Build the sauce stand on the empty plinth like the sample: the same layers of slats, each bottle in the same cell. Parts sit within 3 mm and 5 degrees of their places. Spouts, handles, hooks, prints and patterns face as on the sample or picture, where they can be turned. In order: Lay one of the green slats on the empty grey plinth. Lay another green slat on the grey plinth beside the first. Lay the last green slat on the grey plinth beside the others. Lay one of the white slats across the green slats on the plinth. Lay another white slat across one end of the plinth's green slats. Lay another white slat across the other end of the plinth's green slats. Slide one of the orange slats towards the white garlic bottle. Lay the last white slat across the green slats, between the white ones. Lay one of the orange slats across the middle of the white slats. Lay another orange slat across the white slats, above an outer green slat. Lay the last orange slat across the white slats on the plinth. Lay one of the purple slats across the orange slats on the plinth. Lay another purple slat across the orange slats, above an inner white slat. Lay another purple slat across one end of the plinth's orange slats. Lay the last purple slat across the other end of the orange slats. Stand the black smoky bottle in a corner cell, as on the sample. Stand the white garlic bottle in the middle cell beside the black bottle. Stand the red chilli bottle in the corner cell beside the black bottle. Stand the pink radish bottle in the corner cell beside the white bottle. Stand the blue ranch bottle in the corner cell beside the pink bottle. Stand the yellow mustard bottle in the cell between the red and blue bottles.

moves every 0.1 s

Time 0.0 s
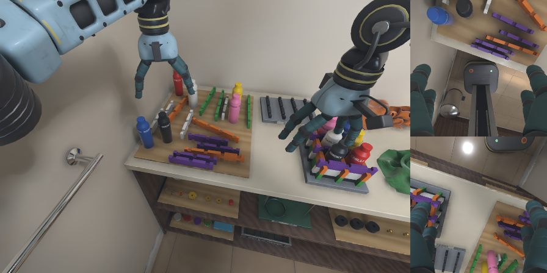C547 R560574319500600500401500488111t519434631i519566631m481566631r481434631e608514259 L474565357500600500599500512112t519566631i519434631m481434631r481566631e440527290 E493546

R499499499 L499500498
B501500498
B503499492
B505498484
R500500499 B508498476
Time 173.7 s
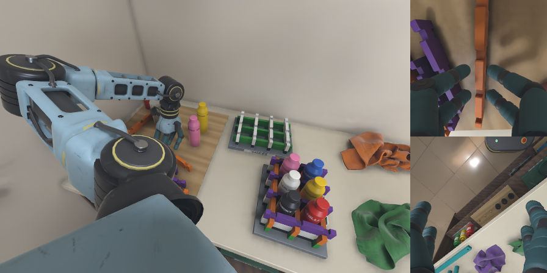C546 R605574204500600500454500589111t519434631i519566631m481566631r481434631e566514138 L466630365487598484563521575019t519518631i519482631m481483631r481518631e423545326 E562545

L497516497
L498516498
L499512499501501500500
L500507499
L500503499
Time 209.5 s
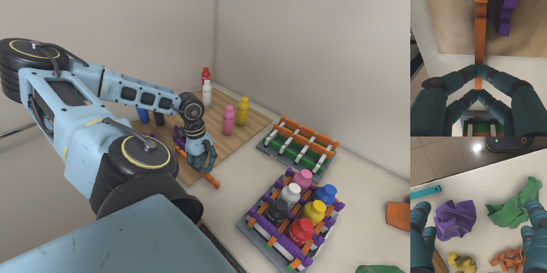C546 R605574204500600500454500589111t519434631i519566631m481566631r481434631e566514138 L499628341517597483572500570000t519505630i519494631m481494631r481505631e426540328 E562545

L499489500501500501500t500509500i500494499m500494499r500507499e496501496
L499484501504500504500t500516501i500485501m500485501r500516501
L497483502507501507500t500515501i500484502m500485501r500516501
L496488503510501510500t500509501i500489501
L496496503511501511500t500502500m500496500r500505500
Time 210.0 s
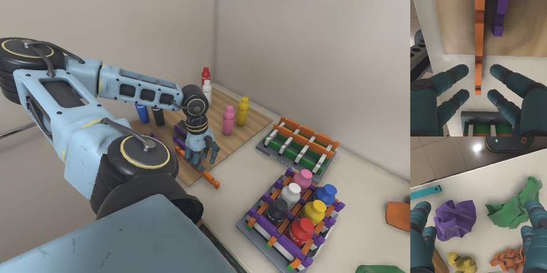C546 R605574204500600500454500589111t519434631i519566631m481566631r481434631e566514138 L498623342509599491572500569026t519521631i519479631m481479631r481521631e425539328 E562545

L496506503510501510500i500499500r500501500
L497512503508501508500i500501500m500501500r500499500
L498514502505500505500t500499500
L498513500
L498509499m500501500r500499500
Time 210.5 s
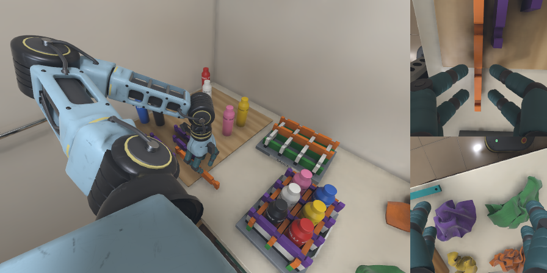C546 R605574204500600500454500589111t519434631i519566631m481566631r481434631e566514138 L497627344500600500573500569024t519520631i519480631m481480631r481520631e429540332 E562545

Lt500499500i500501500
Lm500501500r500499500
hold
hold
L499503500
L498508500500501500500
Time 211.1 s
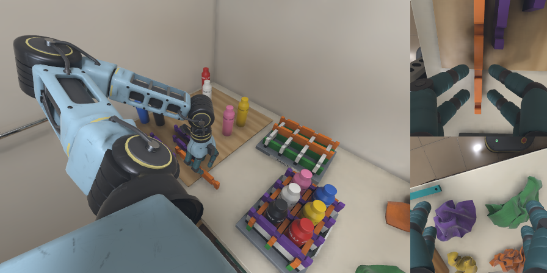C546 R605574204500600500454500589111t519434631i519566631m481566631r481434631e566514138 L497629344500600500573500569023t519520631i519481631m481481631r481519631e429540332 E562545

L498514500
L498518500
L499517500
L499513499
L499508499
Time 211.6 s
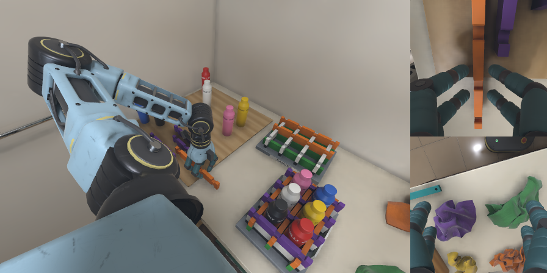C546 R605574204500600500454500589111t519434631i519566631m481566631r481434631e566514138 L497635344500600500573501568022t519520631i519481631m481481631r481519631e431542335 E562545

hold
hold
hold
Lt500496500i500505500m500505500r500495500
hold
Lt500496500i500505500r500495500
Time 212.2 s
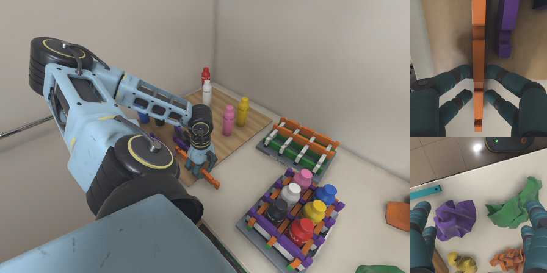C546 R605574204500600500454500589111t519434631i519566631m481566631r481434631e566514138 L497636344500600500573500568015t519516631i519484631m481484631r481516631e432542335 E562545

Lt500496500i500505500m500505500r500495500
Lt500496500i500505500m500505500r500495500
Lt500496500i500505500m500505500r500495500
Lt500500499i500502499m500501499r500498499
Lt499488494i500519490m500519490r500481490
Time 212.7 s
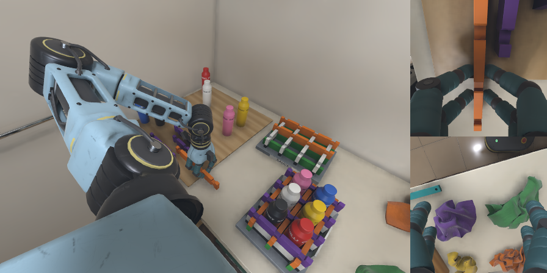C546 R605574204500600500454500589111t519434631i519566631m481566631r481434631e566514138 L497636344500600500573500568009t519513631i519488631m481487631r481512631e432542335 E562545

Lt499477487i500534477m500534477r500465477
Lt500470481i500542466m500542466r500458465
Lt500472482r500459466
hold
L499498499t500473483
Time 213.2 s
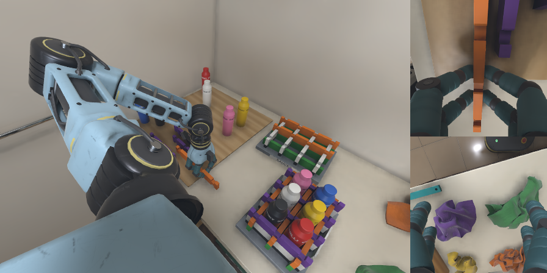C546 R605574204500600500454500589111t519434631i519566631m481566631r481434631e566514138 L497636344500600500573500568005t518511629i519490630m481489630r481510630e432542335 E562545

L499493499r500460467
L500485500
L503472500
L506460500e492498491
L515454501e496503497
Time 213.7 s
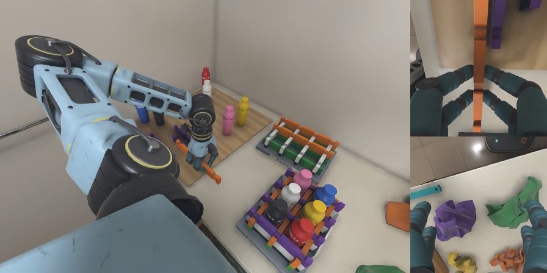C546 R605574204500600500454500589111t519434631i519566631m481566631r481434631e566514138 L498626344500600500573500568005t519511629i519490630m481489630r481510630e430540333 E562545

L524453502500499500500e503508506
L533459504e515515518
L539467504
L542476505
L542483505500499500500
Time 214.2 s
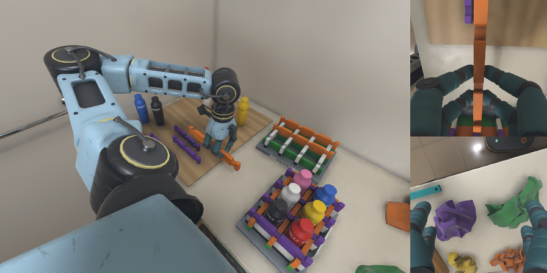C546 R605574204500600500454500589111t519434631i519566631m481566631r481434631e566514138 L513611346500600500573500569005t519511629i519490630m481489630r481510630e436546339 E562545

L541489504
L541492504
L541495504
L541496504
L542497504501499499500
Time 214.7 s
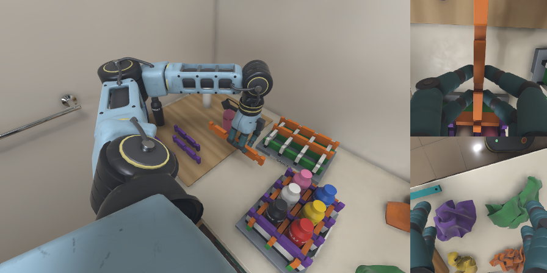C546 R604574204500600500454500589111t519434631i519566631m481566631r481434631e566514138 L531609348499600500572501569005t519511629i519490630m481489630r481510630e453556349 E562545

L543497504
L544497504
L544498504500499500500
L545499504
L545500505
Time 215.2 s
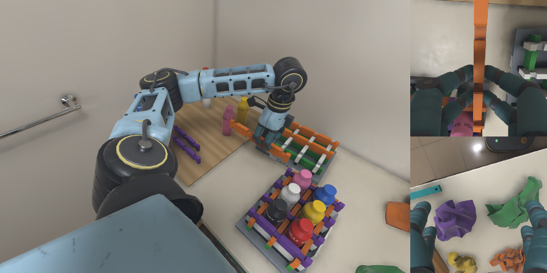C546 R604574204500600500454500589111t519434631i519566631m481566631r481434631e566514138 L550608350499600499571501571005t519511629i519490630m481489630r481510630e473565352 E562545

L545500505501499499500
L543500505
L541501505501499499500
L539503504
L537504504
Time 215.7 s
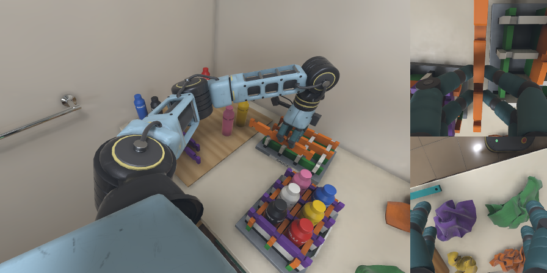C546 R604574204500600500454500589111t519434631i519566631m481566631r481434631e566514138 L568609352499600499570501571005t519511629i519490630m481489630r481510630e492568350 E562545

L536505504501499499500
L535507504t500474484
L533511504
L530518504
L525524504
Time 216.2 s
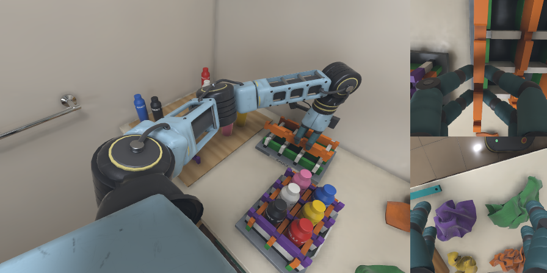C546 R604574204500600500454500589111t519434631i519566631m481566631r481434631e565514138 L583614354499600499569501572005t519511629i519490630m481489630r481510630e507568344 E562545

L515523503
L507519502
L501511501
hold
hold
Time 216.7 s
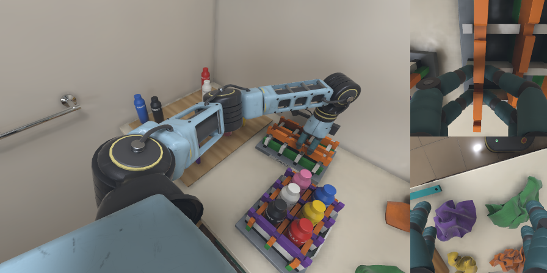C546 R604574204500600500454500589111t519434631i519566631m481566631r481434631e565514137 L586620354500600500569500572005t519511629i519490630m481489630r481510630e511570341 E562545

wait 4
L498500500
hold
Lt500474485m499541466
hold
hold
L497501500499499500500
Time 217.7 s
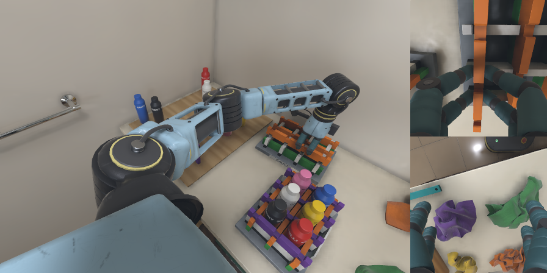C546 R604574204500600500454500589111t519434631i519566631m481566631r481434631e565514137 L586620355500600500569500572005t519511629i519490630m481489630r481510630e510570341 E562545

L496503500498498501500
L497506500
L498508500
L498509499499499500500
L498509499
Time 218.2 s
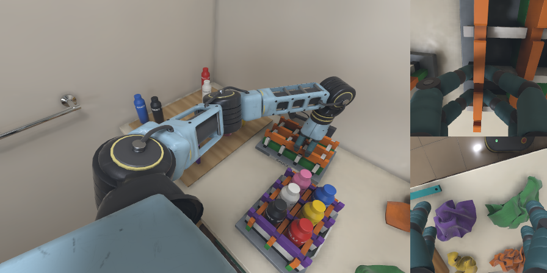C546 R604574204500600500454500589111t519434631i519566631m481566631r481434631e565514137 L585624355499600497568503573005t519511629i519490630m481489630r481510630e510571341 E562545

L498509499
L499508500
L499506500
hold
hold
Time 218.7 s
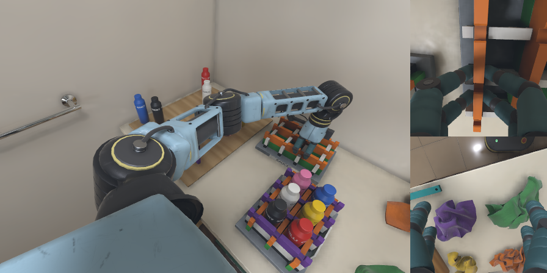C546 R604574204500600500454500589111t519434631i519566631m481566631r481434631e566514138 L585626355499600497568503574005t519511629i519490630m481489630r481510630e510573341 E562545

Li499541466m499542465r499459466
hold
hold
Lt500486493i499524486m499525486r499476486
Lt500499500i500499500m500499500r500500499
Lt500502500i500498500m500498500r500502500
Lt500503500i500497500m500497500r500503500
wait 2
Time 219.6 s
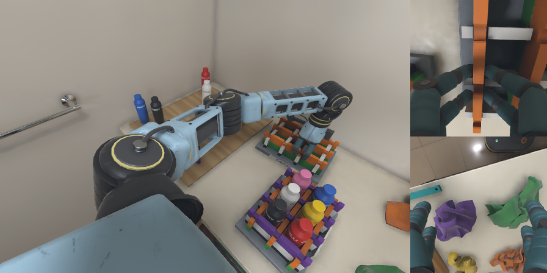C546 R604574204500600500454500589111t519434631i519566631m481566631r481434631e565514138 L585626355499600497568503574012t519514629i519486630m481486630r481514630e510573341 E562545

L498495499t500499500
L498489499t500500501i500498500m500499500r500502500
L497477500t500501501i500497500m500498500r500503500
L495463501
L487458503500501500500t500502500
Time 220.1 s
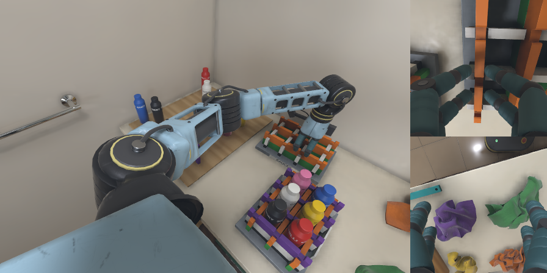C546 R604574204500600500454500589111t519434631i519566631m481566631r481434631e565514137 L584620355499600497568503574015t519515630i519484630m481484630r481516630e509570342 E562545

L475463506499501501500
L462475509498501502500t500502501i500499501m500499501r500501501
L452487512498502502500
L446495513498502503500
L442498514497502503500
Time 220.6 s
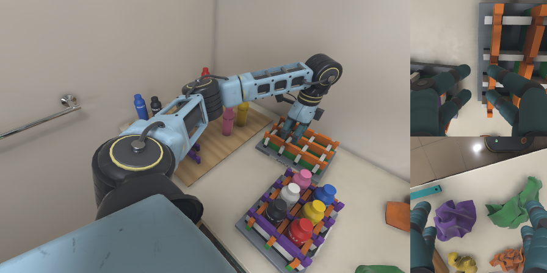C546 R604574204500600500454500589111t519434631i519566631m481566631r481434631e565514137 L570610359498600496569505572019t519517631i519482631m481483631r481518631e496568348 E562545

L441499515497502503500
L440500515497502503500
L438500515497502503500
L437501515497502503500
L435502516497502503500
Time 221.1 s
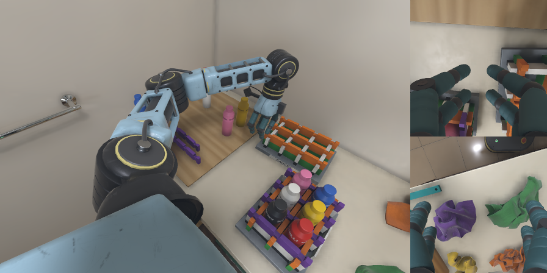C546 R604574204500600500454500589111t519434631i519566631m481566631r481434631e566514137 L545610366494600493571509570019t519518631i519482631m481483631r481518631e474565352 E562545

L433503516497502504500
L432504517498502504500
L431505517498502504500
L431506517497502503500
L431509517497502503500
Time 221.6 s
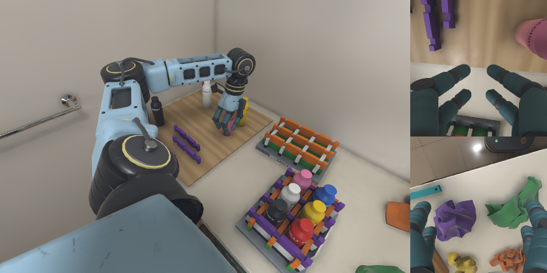C546 R604574204500600500454500589111t519434631i519566631m481566631r481434631e566514138 L516612373489599489572515567019t519518631i519482631m481483631r481518631e452556348 E562545

L432513516498502503500
L434518516498503504500e470481483
L443524513e479488487
L456529510
L471530506499501502500
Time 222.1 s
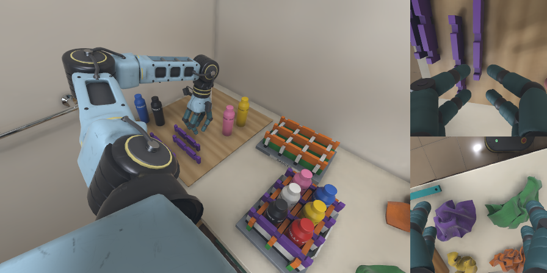C546 R605574204500600500454500589111t519434631i519566631m481566631r481434631e566514138 L491620380485598487574520565019t519518631i519482631m481483631r481518631e440548342 E562545

L485525503
L494517501
hold
hold
hold
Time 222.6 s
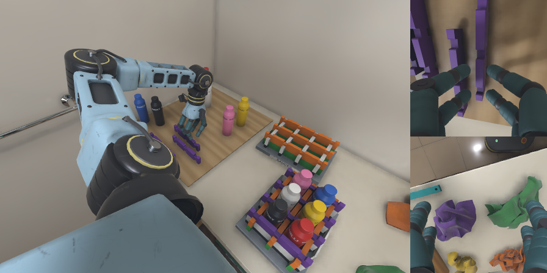C546 R604574204500600500454500589111t519434631i519566631m481566631r481434631e566514138 L487628381484598486574521564019t519518631i519482631m481483631r481518631e440549342 E562545

hold
hold
hold
L501499498
hold
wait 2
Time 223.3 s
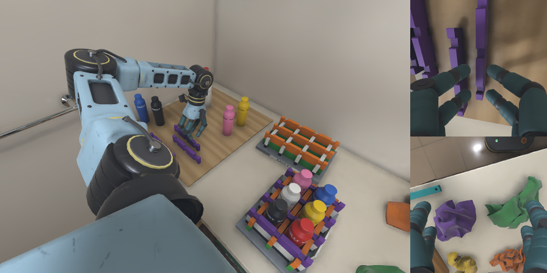C546 R604574204500600500454500589111t519434631i519566631m481566631r481434631e566514138 L487627381484598486574521564019t519518631i519482631m481483631r481518631e440549342 E562545

hold
L498504498
L496508497500500499500
L496515497
L497518498
L499517498
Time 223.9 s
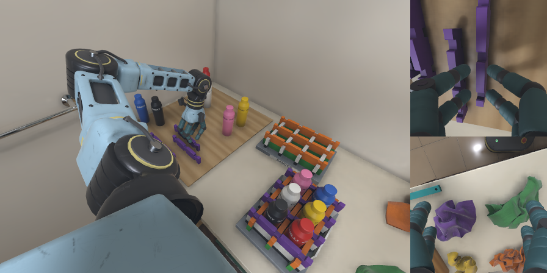C546 R604574204500600500454500589111t519434631i519566631m481566631r481434631e566514138 L486632381485598486574521564019t519518631i519482631m481483631r481518631e441549343 E562545

L499514499
L500508499
hold
hold
hold
Lt500494500i500506500m500506500r500494500
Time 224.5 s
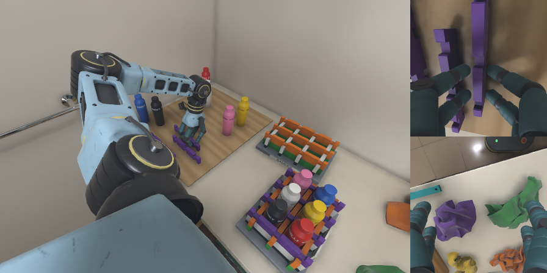C546 R604574204500600500454500589111t519434631i519566631m481566631r481434631e566514138 L486636380485598486574521564019t519518631i519482631m481483631r481518631e441550343 E562545

hold
Lt500494500i500506500m500506500r500494500
Lt500499500i500506500m500506500r500494500
Lt500493497i500511496m500511496r500489496
Lt500481490i500528484m500528484r500472484
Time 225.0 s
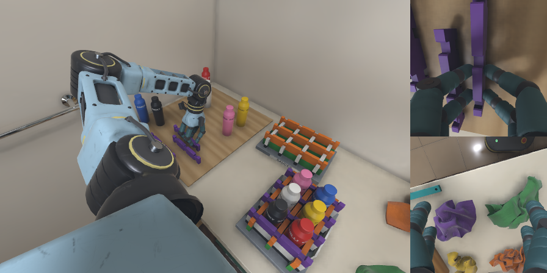C546 R604574204500600500454500589111t519434631i519566631m481566631r481434631e566514138 L486636381485598486574521564008t519513632i519488632m481488632r481513632e441550343 E562545

Lt500471481i500540468m500540468r500459468
Lt500470480i500542465m500542465r500457464
hold
hold
L499498499
L500492499
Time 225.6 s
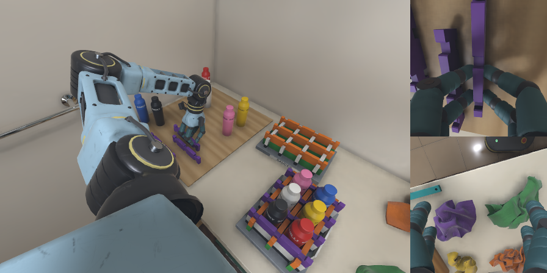C546 R604574204500600500454500589111t519434631i519566631m481566631r481434631e566514138 L486635380485598486574521564005t519510630i519490631m481490631r481511631e441550343 E562545

L501485497501501500500
L507474488501504500500
L514467478501507499500
L523466467501511499500
L532469460501515499500
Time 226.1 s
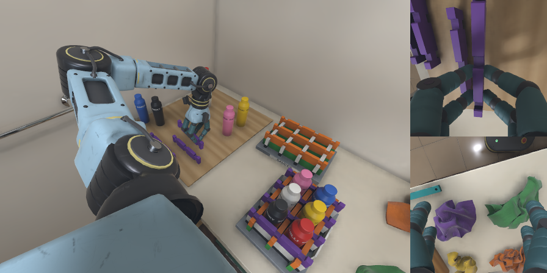C546 R604574204500600500454500589111t519434631i519566631m481566631r481434631e566514138 L492624373484598489580519557005t519510630i519490631m481490631r481511631e439547341 E562545

L542475458501519498500
L549480459500522498500
L554485464500524497500
L556488471500524497500
L555490479500523497500
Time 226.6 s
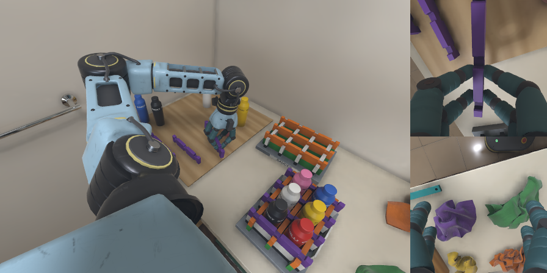C546 R604574204500600500454500589111t519434631i519566631m481566631r481434631e566514138 L513617358485599495595516529005t519510630i519490631m481490631r481511631e445552346 E562545

L554491486500522497500
L553492492501522497500
L553493496501521497500e548521512
L553494500500521497500e550518509
L553494503500521497500e550515506
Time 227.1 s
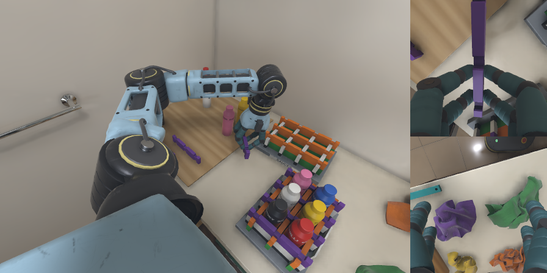C546 R604574204500600500454500589111t519434631i519566631m481566631r481434631e566514138 L536614356488599500599512497005t519510630i519490631m481490631r481511631e464563351 E562545

L553494505500521497500e549515502
L552494506501520497500
L550494507500519497500
L548495507500519497500
L546496507500518497500
